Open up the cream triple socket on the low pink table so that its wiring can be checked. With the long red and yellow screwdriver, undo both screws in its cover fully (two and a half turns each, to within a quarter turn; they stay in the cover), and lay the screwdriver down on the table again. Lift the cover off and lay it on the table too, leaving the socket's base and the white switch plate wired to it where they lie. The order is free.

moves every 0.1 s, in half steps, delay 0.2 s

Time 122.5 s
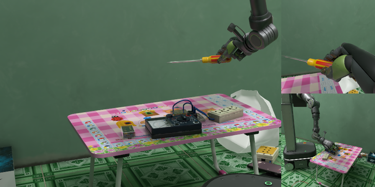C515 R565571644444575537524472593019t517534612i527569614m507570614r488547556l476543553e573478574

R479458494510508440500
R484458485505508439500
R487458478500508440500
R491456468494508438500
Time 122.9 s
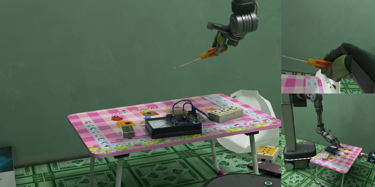C515 R562564643481588544515458590019t517534612i527569614m507570614r488547556l476543553e568463578

R493454460490508440500
R497452448484508441500
R501452438477508443500
R503456430473508445500
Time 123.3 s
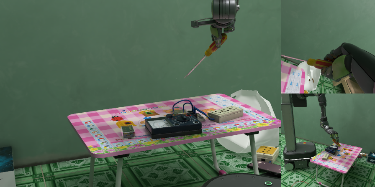C515 R562555635521590537503461592019t517534612i527569614m507570614r488547556l476543553e556449576

R502460420468508449500
R502468410464508451500
R502480407462508454500
R500512426471506466500
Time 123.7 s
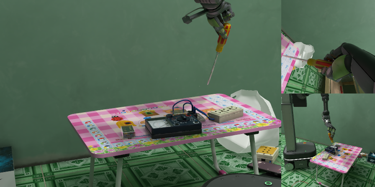C515 R564547618554583516498482598019t517534612i527569614m507570614r488547556l476543553e545437569

R500544453481504478500
R500554480490502490500
R499544492
R498522499
